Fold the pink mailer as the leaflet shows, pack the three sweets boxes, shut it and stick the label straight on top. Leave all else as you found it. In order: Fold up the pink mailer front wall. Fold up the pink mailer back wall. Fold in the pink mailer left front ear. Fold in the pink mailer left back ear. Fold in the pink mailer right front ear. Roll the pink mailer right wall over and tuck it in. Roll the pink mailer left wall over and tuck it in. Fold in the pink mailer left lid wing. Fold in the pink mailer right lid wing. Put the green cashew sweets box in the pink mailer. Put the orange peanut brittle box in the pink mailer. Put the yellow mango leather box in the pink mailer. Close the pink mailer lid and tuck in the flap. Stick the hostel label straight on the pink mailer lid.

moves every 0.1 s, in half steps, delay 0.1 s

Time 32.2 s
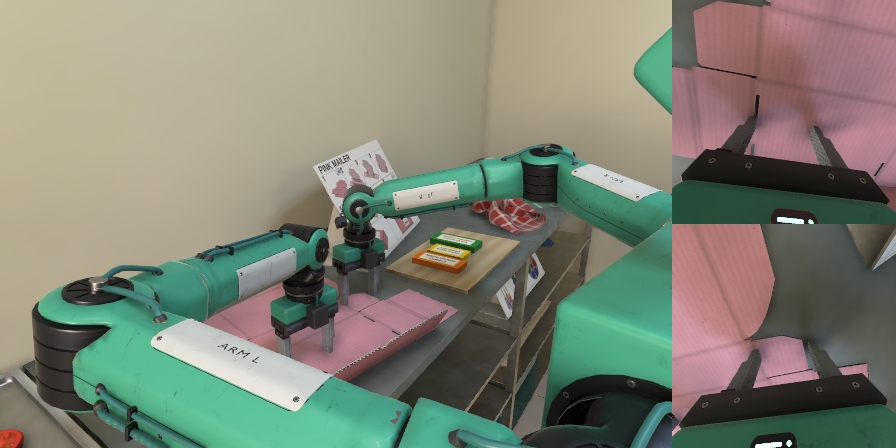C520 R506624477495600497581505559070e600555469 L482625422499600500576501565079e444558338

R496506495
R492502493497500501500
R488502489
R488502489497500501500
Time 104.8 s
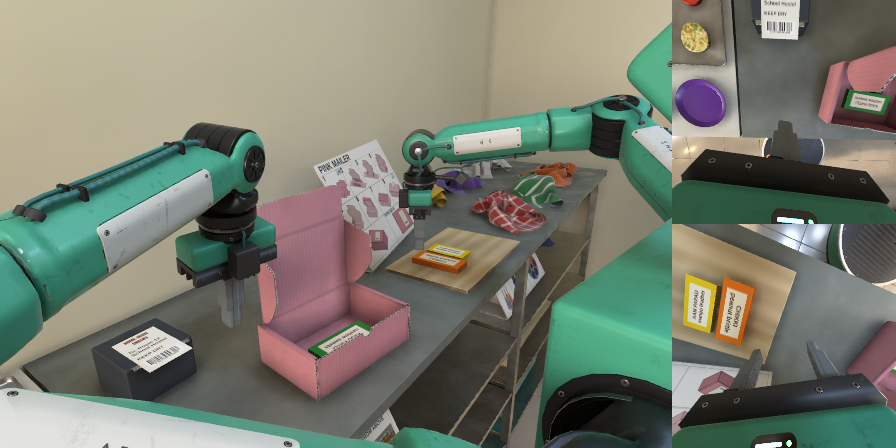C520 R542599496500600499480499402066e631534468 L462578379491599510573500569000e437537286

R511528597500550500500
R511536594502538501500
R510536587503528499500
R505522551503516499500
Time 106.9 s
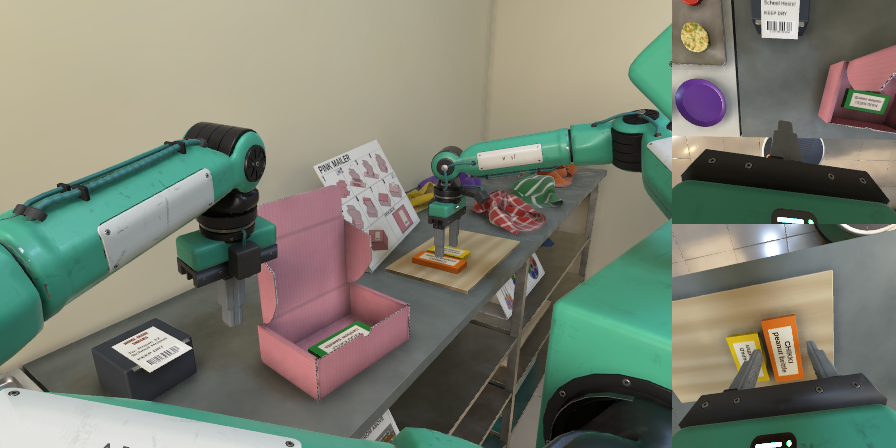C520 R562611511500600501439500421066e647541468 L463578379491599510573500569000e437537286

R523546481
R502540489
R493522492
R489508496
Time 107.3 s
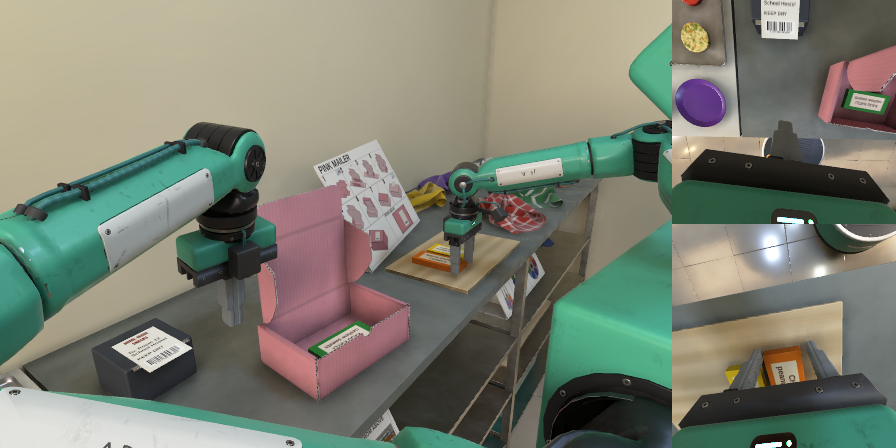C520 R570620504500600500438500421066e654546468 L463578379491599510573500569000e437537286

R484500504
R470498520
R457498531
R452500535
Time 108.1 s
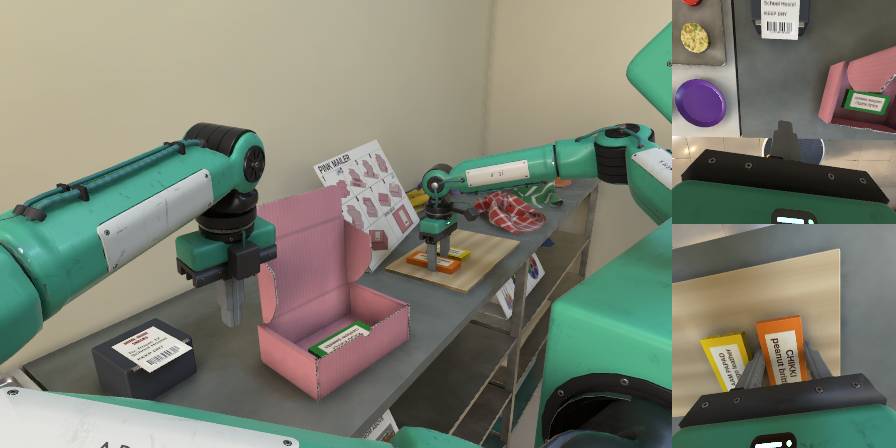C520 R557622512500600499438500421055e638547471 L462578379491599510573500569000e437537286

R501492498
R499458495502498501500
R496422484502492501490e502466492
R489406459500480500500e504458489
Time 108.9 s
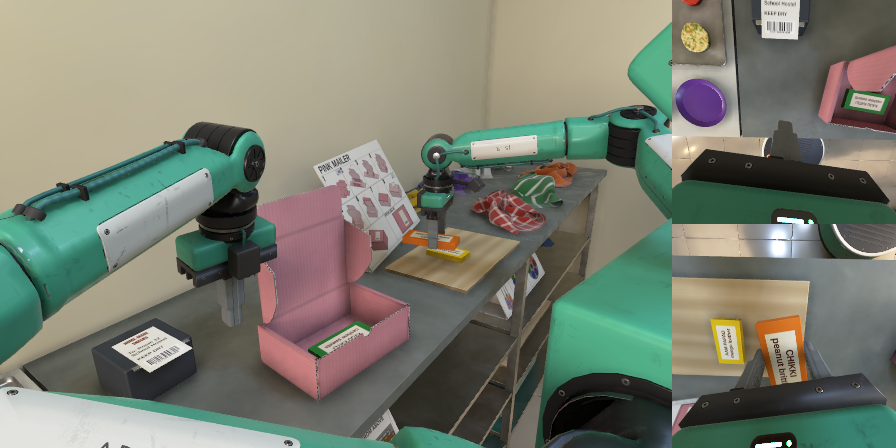C520 R553602500500600501460501408055e641538468 L463578379491599510573500569000e437537286

R473478411497432501500e489492498
R472480408500432500500e487492499
R472480408500432500500e479490500
R474480409498432499500e475490499
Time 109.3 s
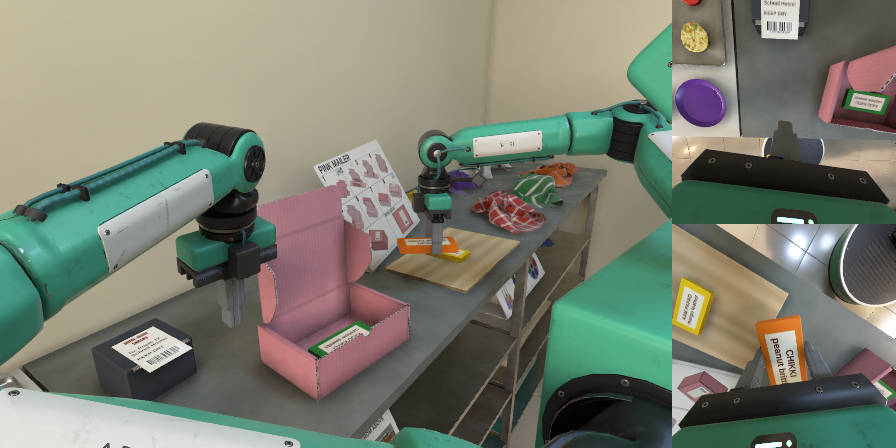C520 R547597481500600501509501400055e640535467 L463578379491599510573500569000e437537286

R474482409497432501500e470490499
R470482411499436502500
R467482414500440500500
R460486417498450499500
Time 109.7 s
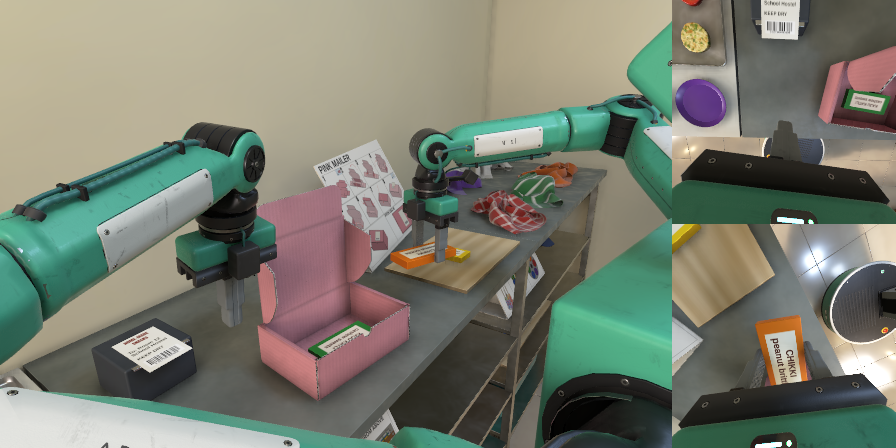C520 R541594462500600501556501417055e635533467 L462578379491599510573500569000e437537286

R450488423497462501500
R436492426499476502500e420486491
R421496429500488500500e403480484
R406500434500504500500e391484477
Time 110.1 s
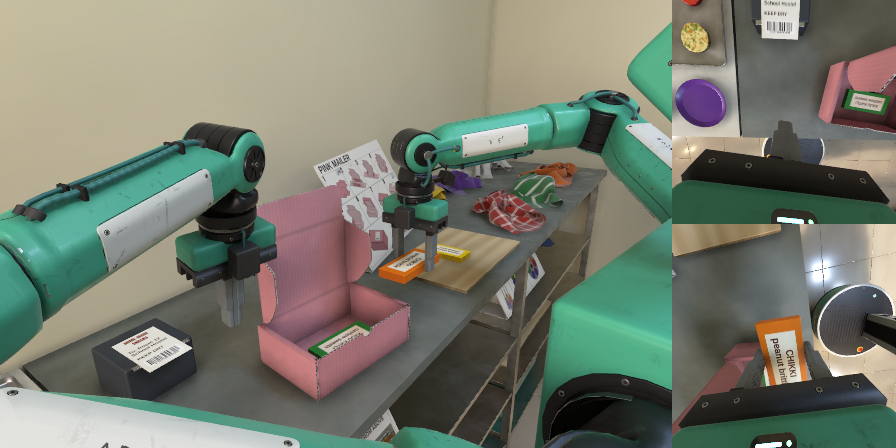C520 R530592445500600500578500438055e621530466 L463578379491599510573500569000e437537286

R400502440499516502500e387492472
R397502443499520502500e388496466
R404502450501518503500
R443502467501512503500
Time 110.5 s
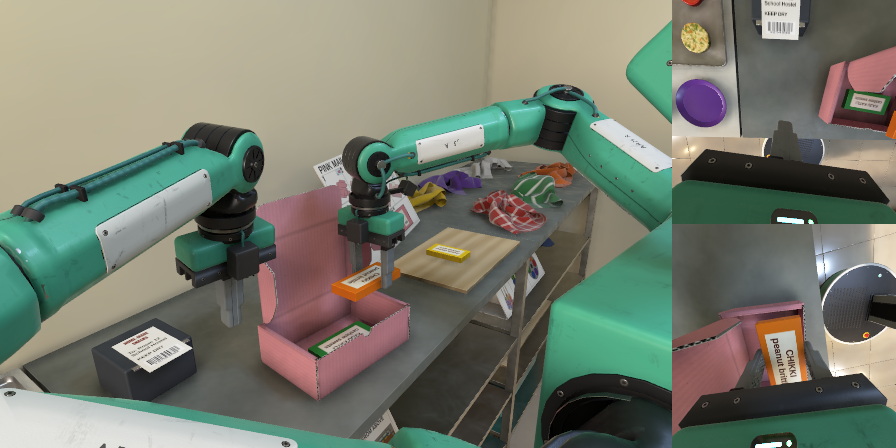C520 R508592432501600500573499432055e597527460 L462578379491599510573500569000e437537286

R483498490
R503496502
hold
hold
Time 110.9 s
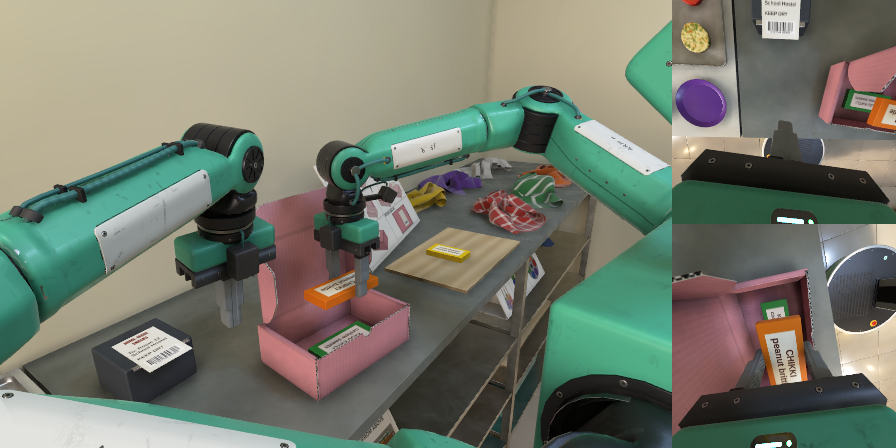C520 R501593427500600500570500428055e589527457 L462578379491599510573500569000e437537286

hold
hold
hold
hold
R497528510
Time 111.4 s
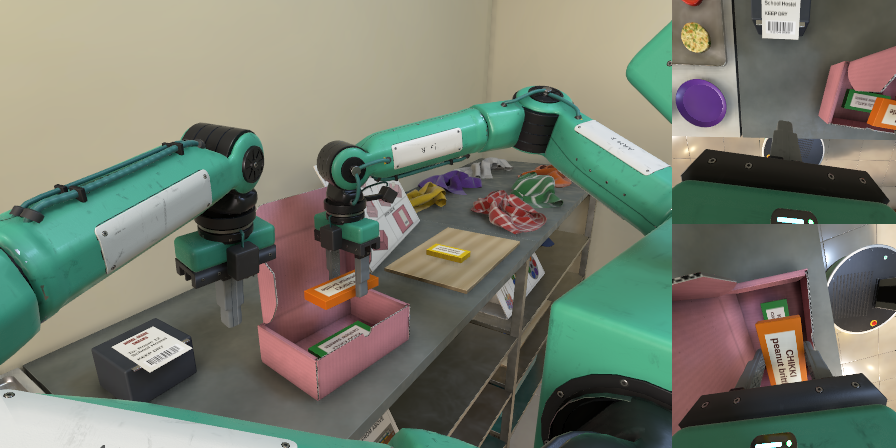C520 R501593427500600500570500428055e589527457 L462578379491599510573500569000e437537286

R493558517
R494572515
R498570508
R502572501e484532504
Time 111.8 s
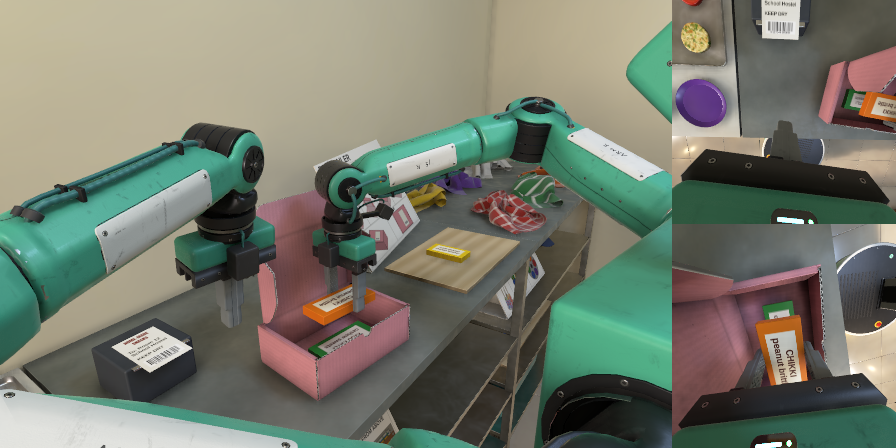C520 R499603430500600500569500428055e587533458 L462578379491599510573500569000e437537286

R503566499
R503546499
R502524501500500500512
R503508499
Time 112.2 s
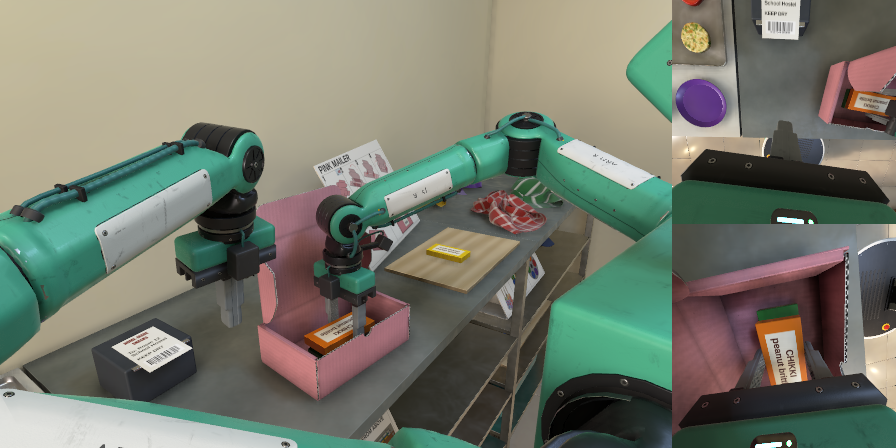C520 R499617430500600500569500428055e585539460 L462578379491599510573500569000e437537286

hold
hold
R502488501
R502442501
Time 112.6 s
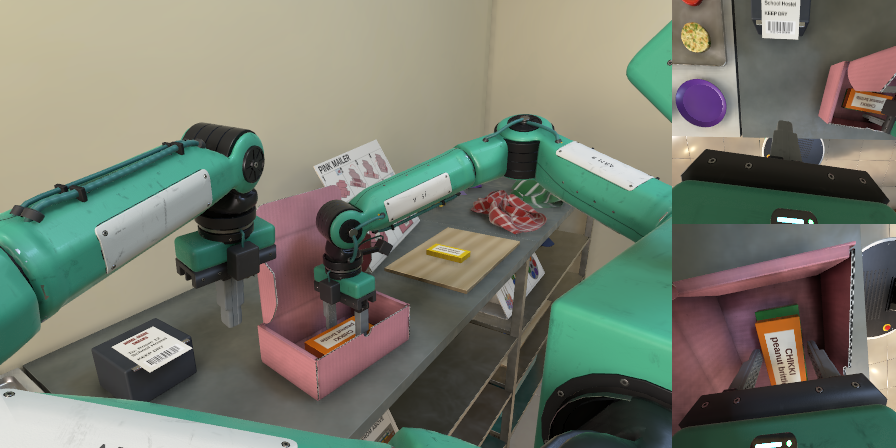C520 R499618430500600500569500428067e585539460 L462578379491599510573500569000e437537286

R504392498
R514372487
R531380483e532442488
R566428513500490500500e564464509
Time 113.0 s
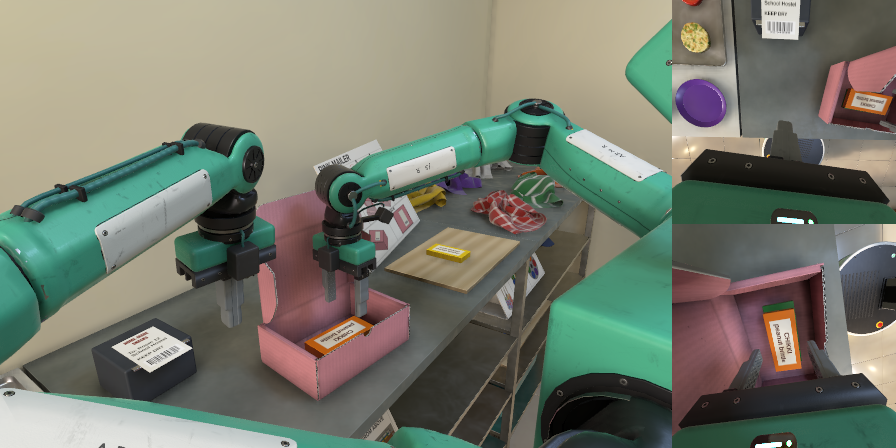C520 R500599429500600500570500428067e588531458 L462578379491599510573500569000e437537286

R600476546500482500500
R617500565498480499500
R615504569498482499500
R605506574501494498500e611520524
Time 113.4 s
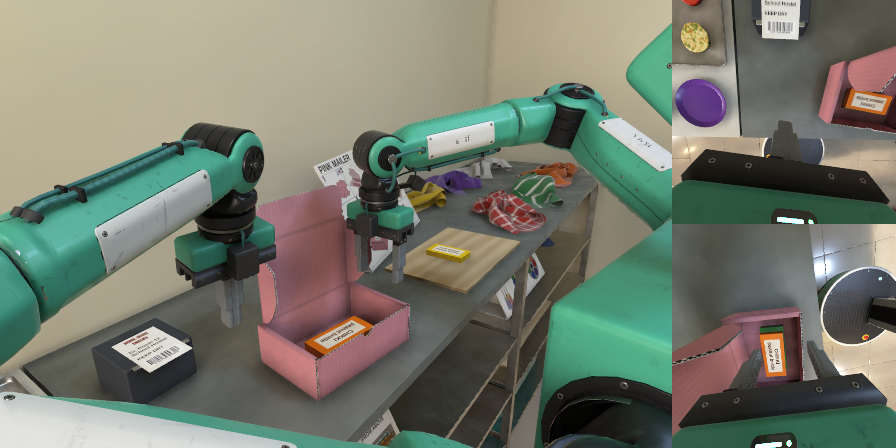C520 R515590435499600500575501434067e608527463 L462578379491599510573500569000e437537286

R595508580501510498503e602518515
R579512587501530498500e586520510
R564514593501546498503e568522507
R553516600500560500500e554520503
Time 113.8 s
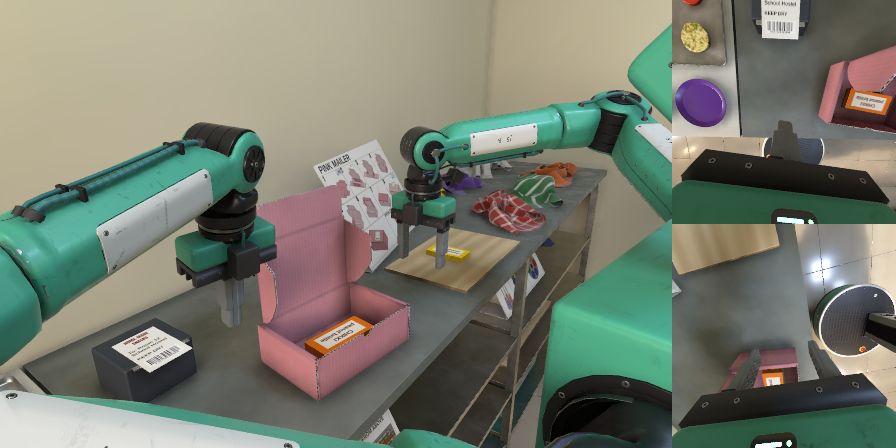C520 R538592454499600500572501431070e631532467 L462578379491599510573500569000e437537286

R546518605500570500500e540518502
R543516606501574498500e531516502
R543516606501574498504e522514501
R542516607501574498500e515514502
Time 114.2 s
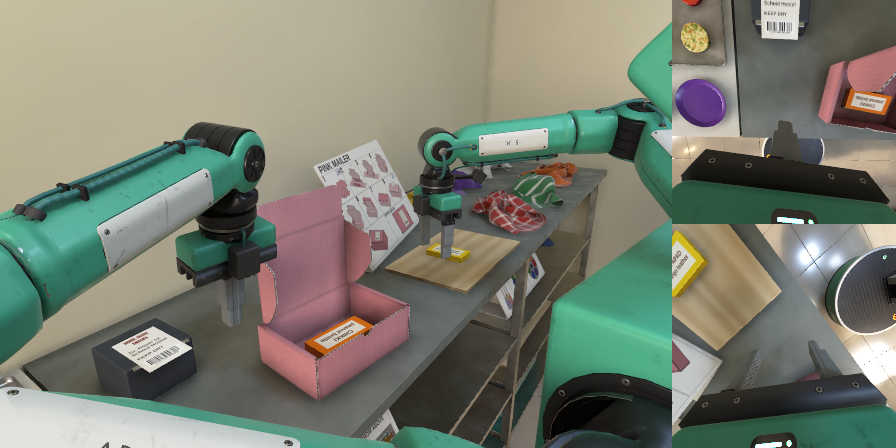C520 R548596476500600500530500405071e642535467 L463578379491599510573500569000e437537286

R542518607503574499500e510514503
R541518605503572499500e502514504
R541520602502566501500e497516505
R538524598502556501500e489518507
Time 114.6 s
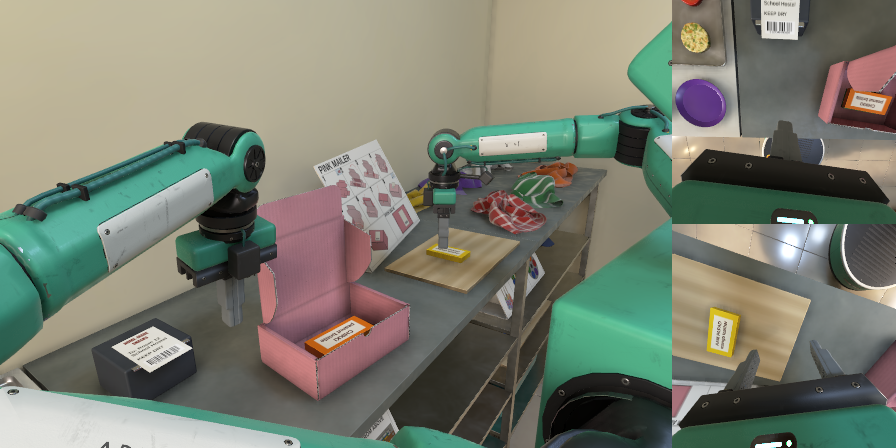C520 R556599497500600499481499402075e645538468 L463578379491599510573500569000e437537286

R537528595503546499503e482518508
R537534593501534498500e473522510
R533534583501526498500
R519522550503514499500
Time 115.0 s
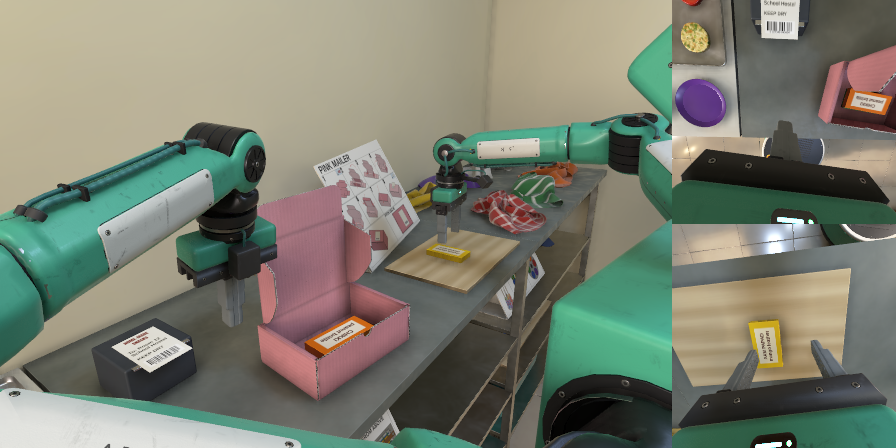C520 R565605519500600499444499417078e643543469 L463578379491599510573500569000e437537286

R505506515
hold
hold
hold
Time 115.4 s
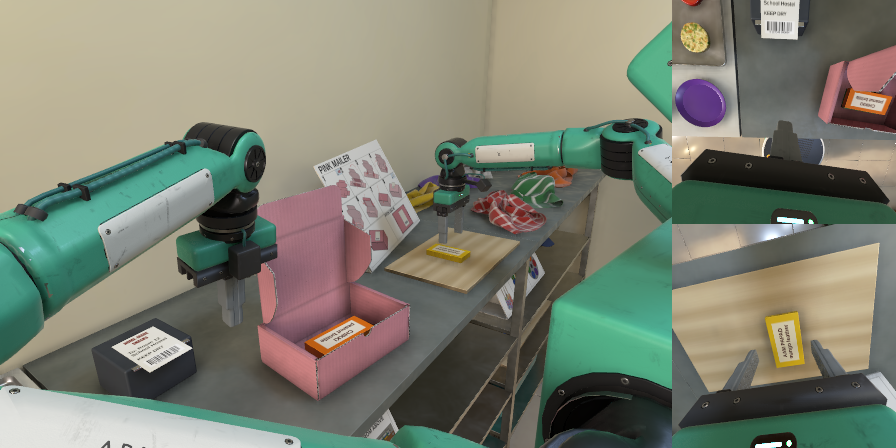C520 R568609528500600500437500422078e641544470 L463578379491599510573500569000e437537286

hold
hold
hold
R499496497
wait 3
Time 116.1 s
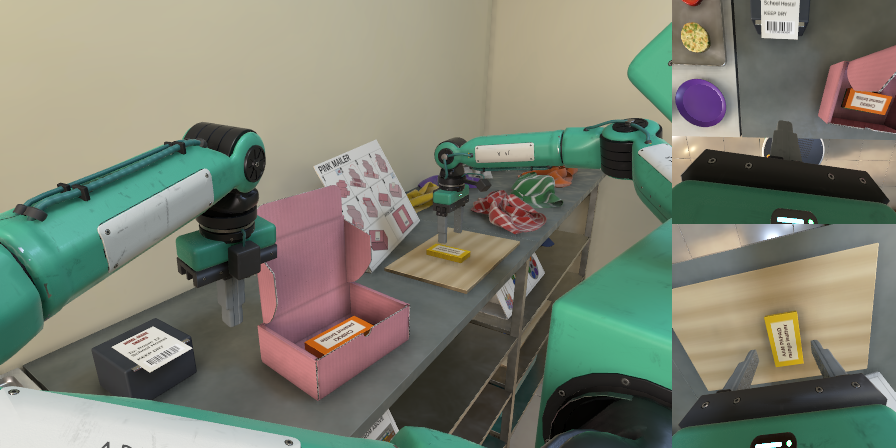C520 R568609528500600500437500422078e641544470 L463578379491599510573500569000e437537286

R499518497
R498540496
R497550498
R498546499500502500500
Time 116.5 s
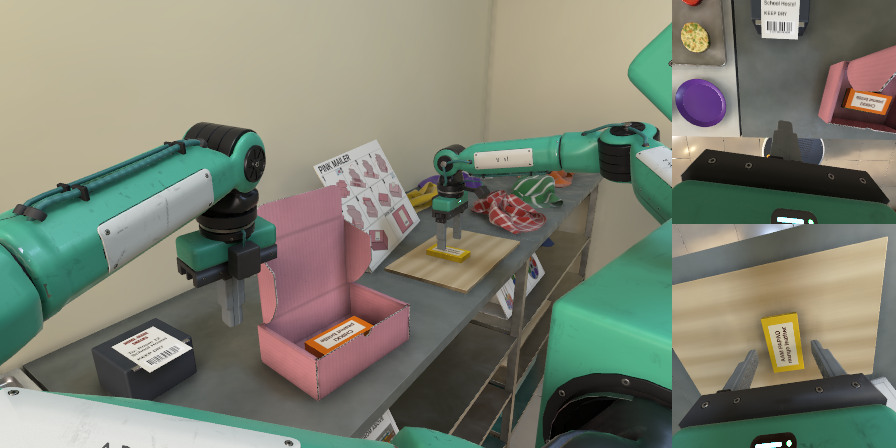C520 R567615528500600500437500422078e640546470 L463578379491599510573500569000e437537286

R499532497
R499518497500500500471
R501506498
hold
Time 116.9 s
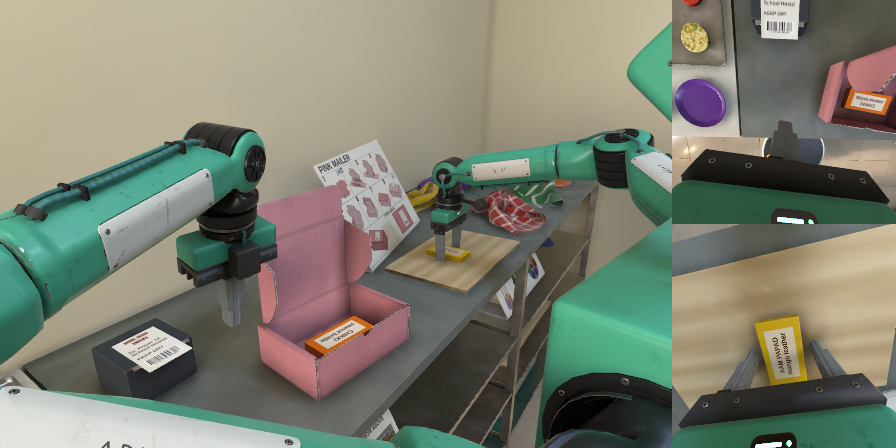C520 R567621528500600500437500423066e639549471 L463578379491599510573500569000e437537286

hold
R500492496
R499460490500498500491
R493422480502492501500
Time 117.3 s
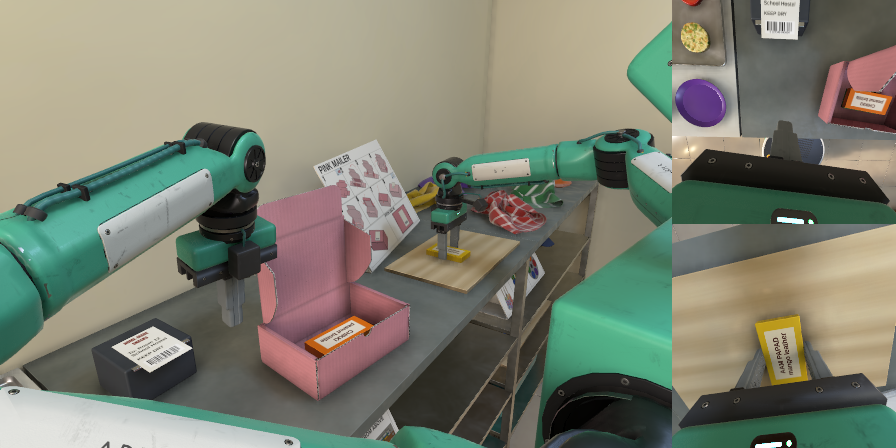C520 R567620528500600500437500422055e639549471 L463578379491599510573500569000e437537286

R482406455501480503500e508458491
R475416428500468500500
R469440410498454499500
R463464400498442499500
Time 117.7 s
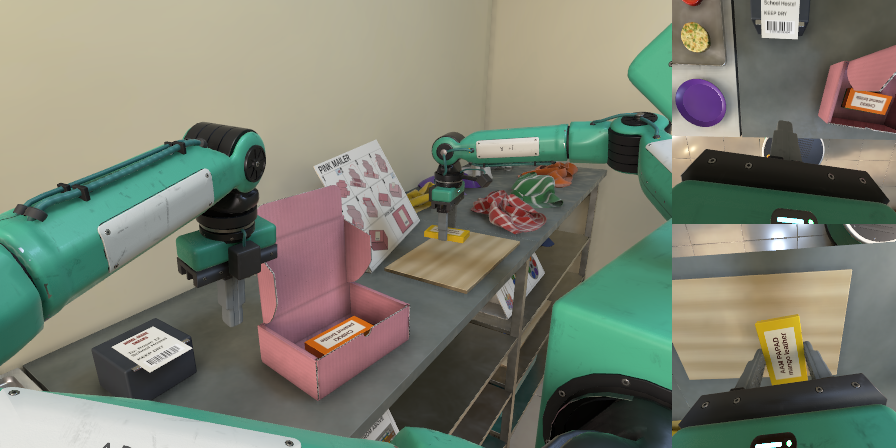C520 R564604519499600501449500414054e643541469 L463578379491599510573500569000e437537286

R461476392498436499500
R459480386497432501500e493484496
R457480385497430501500
R457480385500430500500
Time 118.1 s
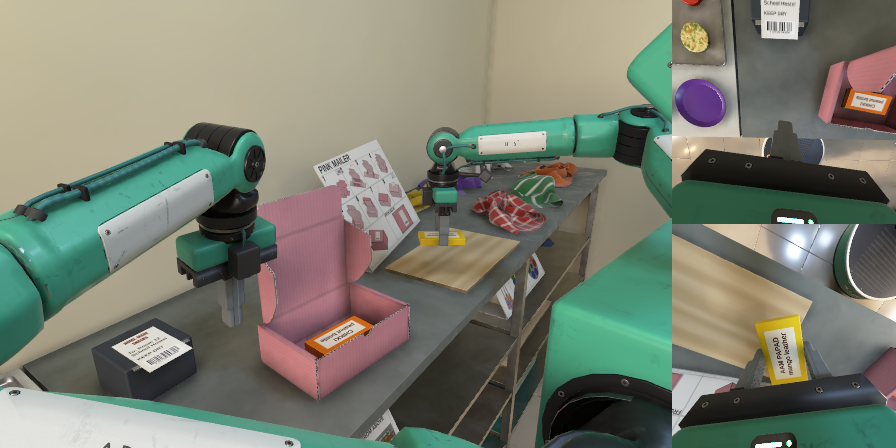C520 R554598493500600500499500400054e644538467 L463578379491599510573500569000e437537286

R457482385500430500500
R459482386497430501500
R456482387497430501500e456484500
R455482389498434499500e448478498
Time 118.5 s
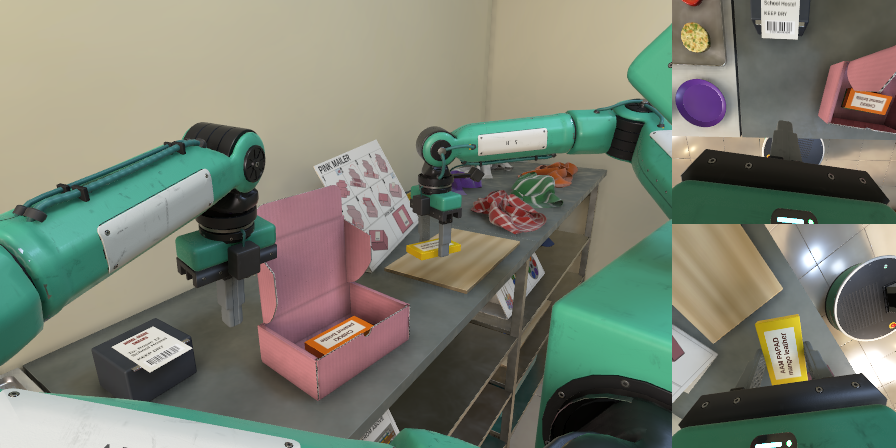C520 R546594472500600501544501410054e640535467 L463578379491599510573500569000e437537286

R448484394500444500500e433480496
R439490402500458500500e421484496
R425494413497476501500e410484492
R414496425e398486485
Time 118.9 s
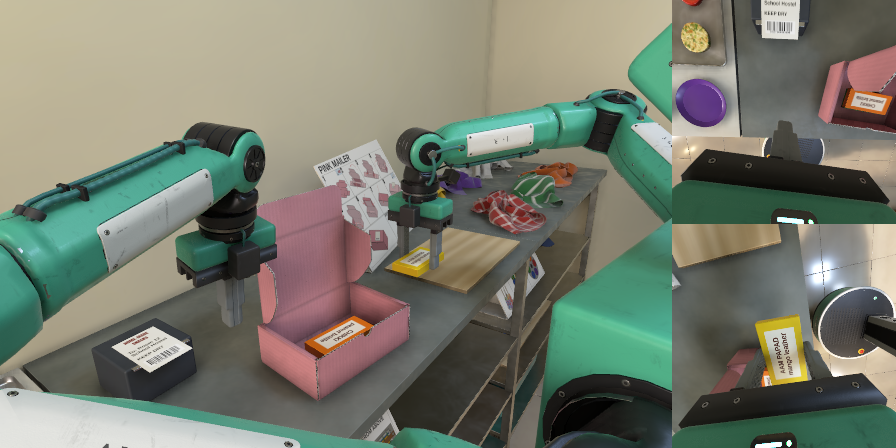C520 R533592447500600501578500438054e626530466 L462578379491599510573500569000e437537286

R404500433499506502500e390490478
R399504439500514500500e387490472
R397504443502518501500
R404502447501520503500
